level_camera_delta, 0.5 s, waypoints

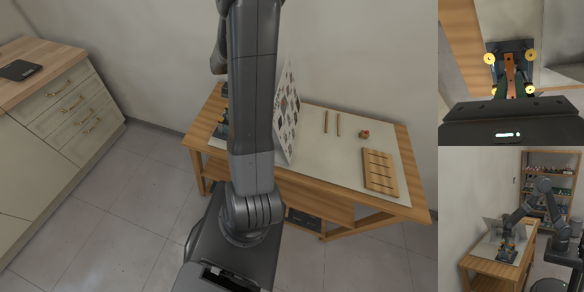R 69 578 594, 0 100 0, 93 0 -37, 15. Base. Camera 728, 0 82 57, 100 0 0

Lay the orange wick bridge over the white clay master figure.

R501503499500500500485 B500500500
